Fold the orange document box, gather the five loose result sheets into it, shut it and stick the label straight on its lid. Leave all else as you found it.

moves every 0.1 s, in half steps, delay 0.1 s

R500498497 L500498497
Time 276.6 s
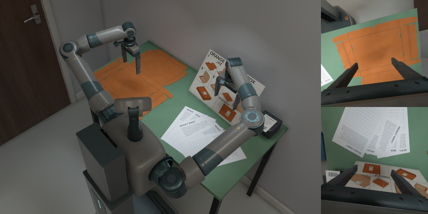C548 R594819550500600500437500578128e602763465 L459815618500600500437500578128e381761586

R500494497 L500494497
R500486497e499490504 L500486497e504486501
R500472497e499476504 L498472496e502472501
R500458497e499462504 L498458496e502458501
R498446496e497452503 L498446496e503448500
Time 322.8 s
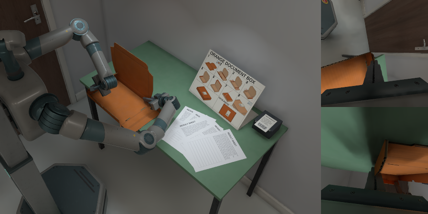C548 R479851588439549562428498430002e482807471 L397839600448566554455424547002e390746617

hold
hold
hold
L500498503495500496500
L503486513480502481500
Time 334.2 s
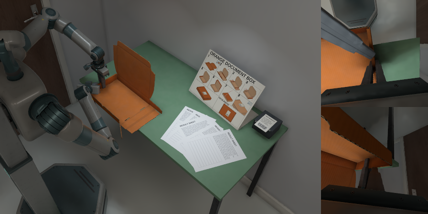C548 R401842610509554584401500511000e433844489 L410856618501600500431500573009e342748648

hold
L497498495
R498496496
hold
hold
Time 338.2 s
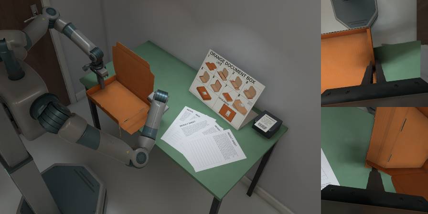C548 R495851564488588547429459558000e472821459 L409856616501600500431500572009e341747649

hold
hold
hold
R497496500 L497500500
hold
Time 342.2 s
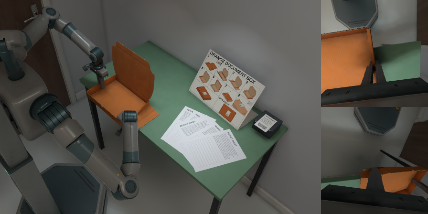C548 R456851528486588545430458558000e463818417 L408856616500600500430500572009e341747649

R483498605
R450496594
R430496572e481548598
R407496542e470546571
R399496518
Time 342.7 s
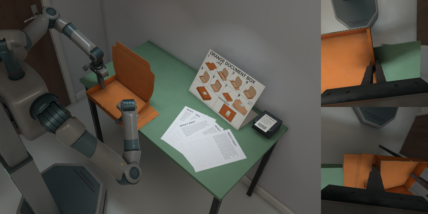C548 R452851549487588547429459558000e463828441 L409856616500600500430500572009e341747649

R425498503
hold
R490498499
hold
R498498499
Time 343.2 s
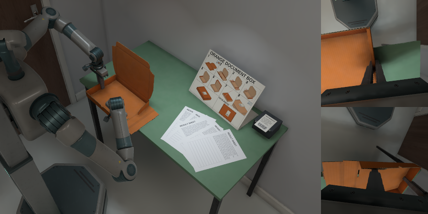C548 R438851552488587547429459558000e458833447 L408856616500600500431500572009e341747649

hold
hold
R529488475497500510536
R559478451495498522500
R583472431496498530500
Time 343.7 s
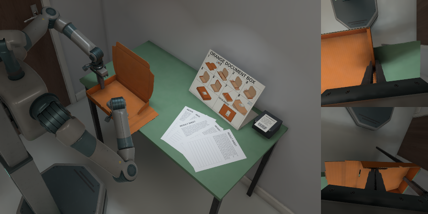C548 R441850549484588546431457558018e459832446 L408856616500600500431500572009e341747649

R586474426497498534500
R586484426500498534500e518450416
R584494424506498534500e503462422
R581512424513498534500
R573528428519498534500
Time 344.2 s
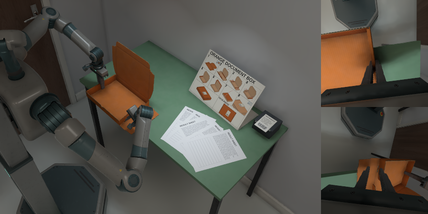C548 R461846533461580545443440557036e465820427 L408856616500600500431500572009e341747649

R547546453515498523500
R516556484
R484542516
R469518531
R468484528
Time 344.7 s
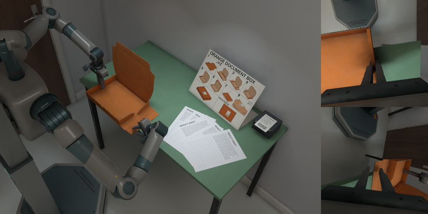C548 R467856527450570551452429551036e461821418 L408856616500600500431500572009e341747649

R478464520
R487468510
hold
hold
R496496502
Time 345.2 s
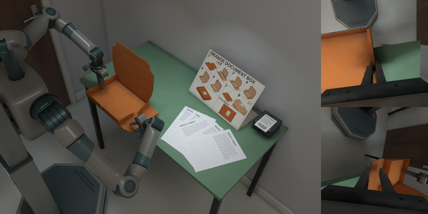C548 R464852530451571551451430551036e462821421 L408856616500600500431500572009e341747649

hold
R496494502502500501464
R495486503
R492476506497500497500
R489478509478500479500
R487486510458500460500e553478570
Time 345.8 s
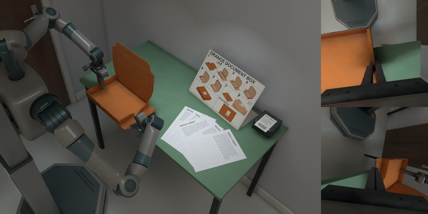C548 R463849531451572550451430552002e462821421 L409856615500600500431500572009e341747649

R484490513445498447500e564478611
R486490514442498444500e560484641
R488488514444498448500
R490486512452498455500e546474645
R488486511456498459500e556442627
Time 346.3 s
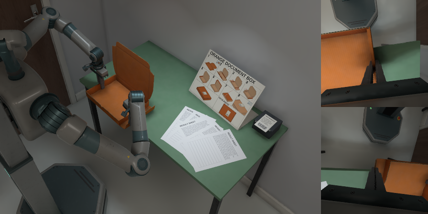C548 R460847534486598514432481571002e474816444 L408856616500600500431500572009e341747649

R488490508461498462500e566408612
R489496507464498465500e564388608
R492500506464500468500e553384612
R491500508463500466500e538384626
R491498508461498465500e519376649
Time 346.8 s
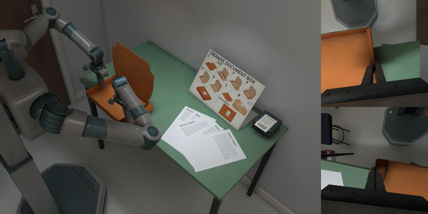C548 R459846536516597483433524570002e487797472 L408856616500600500431500572009e341747649

R488496508460498461500e499380661
R488494508458498460500e474390668
R488496508456498459500e450408669
R491500508456498459500e429424667
R491502508455498457500e410442662
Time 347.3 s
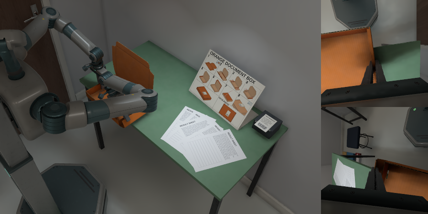C548 R457846537544576453447565555002e485772507 L408856616501600500431500572009e341747649

R487494513464498465500e409446637
R481474520491498489500e444422583
R470460530514498512500e479394537 Le507504498
R455462541522498518500e477394530
R449472546e466432537
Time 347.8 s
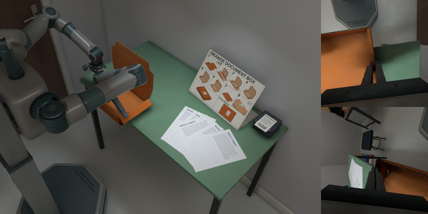C548 R454842541553563443457578546002e471755532 L408856616501600500431500572009e341747649

R461484538506498505500e467468533
Re486490514
R489500507503498503500
hold
hold
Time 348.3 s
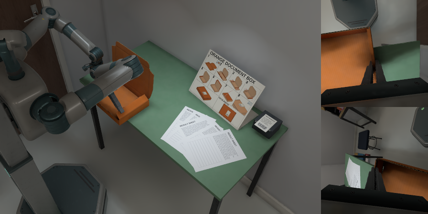C548 R448839547551566445455575548002e466746537 L408856616501600500431500572009e341747649

R494500501502498501532
hold
hold
hold
R501494498508500506500
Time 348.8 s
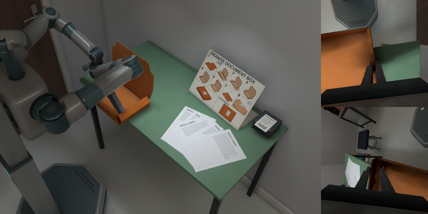C548 R448839547551566446454575548034e466746537 L408856616500600500431500572009e341747649

R513480497523500522500
R524464496539500538500
R529454496550500547500
R535454493553500549500
R548468486550500547500
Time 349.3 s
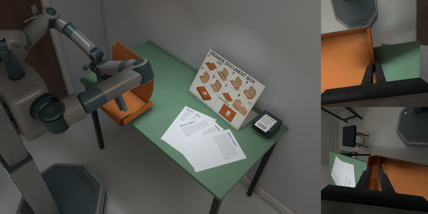C548 R452833547534587465440549563034e480738520 L408856616500600500431500572009e341747649

R565482479548500545500
R576490475547500544500
R579496474547500544500e542538275
R576512475544500541500e519546305
R573530478539502538500
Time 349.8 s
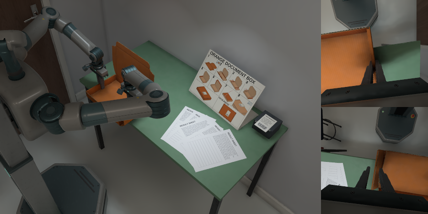C548 R465830543502600497430504572034e498739471 L408856616500600500431500572009e341747649

R572540482537502534500
R564546486539500535500
R534562497545500540500
R505576509551500545500
R477566528546502541500
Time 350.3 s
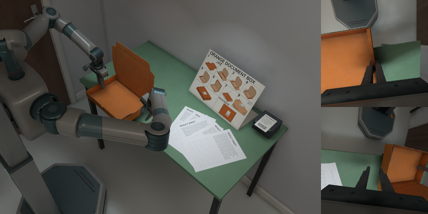C548 R480841540469590531438456565034e497753440 L408856616500600500431500572009e341747649

R457540548537502531500
R439510564525502520500e501540527
R431492570515500513500
R433486564505500504500
R440486557494500495500
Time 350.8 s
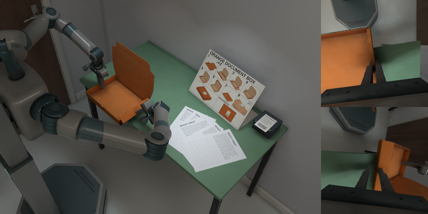C548 R470846551452572550450431552034e495767437 L408856616500600500431500572009e341747649

R451498543475500480500
R465504526457498461500
R480518515446498450500 L498500499500500500500
R489528507441498443500e503420674
R499534502445500447500e491440670
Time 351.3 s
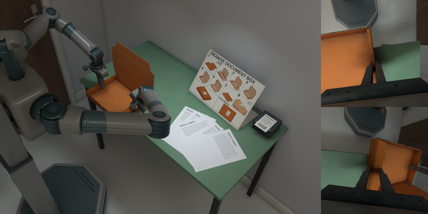C548 R462847559470591529437458566034e499757458 L408856616500600500431500572009e341747649

R503532497455500454500e481456651
R506530492466500466500 L497500500
R509526489475500477500 L496500502
R509518489486500486500
R508512491
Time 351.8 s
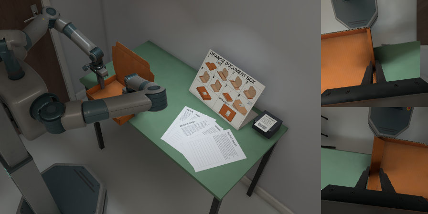C548 R462852559497600503431495572035e496747487 L408856616500600500431500572009e341747649

hold
hold
hold
L498498499
hold
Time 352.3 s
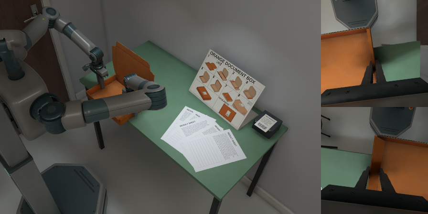C548 R463854559499600501430498572035e495748489 L408856616500600500431500572009e341747649

hold
hold
hold
R506500490498502499465 L497498500500500500515
R509500486 L496488502
R506500490498500499500 L497436500
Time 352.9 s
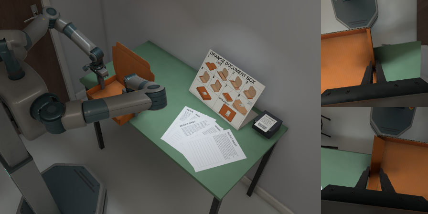C548 R463854558499600501430499572035e495748488 L409856615500600500431500572009e341747649

R504496495 L504388493503502497500e484432500
L532396456510514482500
L559442414517526464500
L579480384521536453500
L589490374522538448500
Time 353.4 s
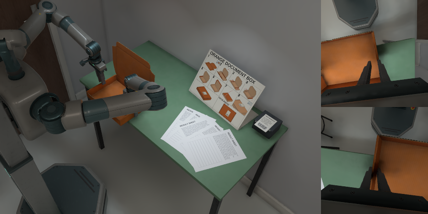C548 R464854557500600499431500572018e495748488 L413840609510599505436503577024e341737648

L589490374521538450500e582544470
L588490373519536449500e589556462
L586490371519536449500e592568455
Re500500500 L586490371519536449500e590578448
L585492373521534450500e591588438
